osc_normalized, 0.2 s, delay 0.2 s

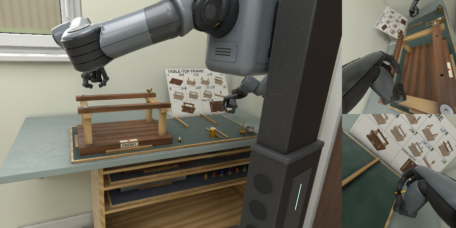R 430 -390 54, 6 -1 -100, 98 -20 6, 3, tips 17 31 107, 25 56 109, 6 44 66, -13 41 59. L 518 341 238, -1 1 -100, -36 93 1, 14, tips 17 -25 108, 26 -67 109, 6 -44 75, -13 -40 67. Base. Camera -419 670 432, 76 -58 -29, -60 -80 4

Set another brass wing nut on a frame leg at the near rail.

[0.083, 0.269, 0.209, 0.007, -0.012, 0.041, 0.99, 0.000, 0.000, 0.000, 0.000, 0.000, 0.000, 0.000, 0.000, 0.000, 0.000, 0.000, 0.000, 0.000, 0.000, 0.000, 0.000, 0.000, 0.000, 0.70, 0.000, 0.000, 0.000, 0.000, 0.000, 0.000, 0.000, 0.000, 0.000, 0.000, 0.000, 0.000, 0.000, 0.000, 0.000]
